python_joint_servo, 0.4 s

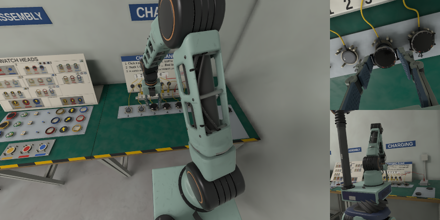R joints -14 33 5 105 -4 42 19, 491 143 60, 0 0 -100, 3 -100 0, 56. Torso joints 323. Base. Camera -6 127 651, 60 -7 -79, -11 -99 0
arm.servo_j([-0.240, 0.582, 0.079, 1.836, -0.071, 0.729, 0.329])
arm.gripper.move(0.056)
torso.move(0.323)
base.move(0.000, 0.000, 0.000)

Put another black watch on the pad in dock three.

arm.servo_j([-0.239, 0.595, 0.075, 1.815, -0.063, 0.726, 0.344])
arm.gripper.move(0.046)
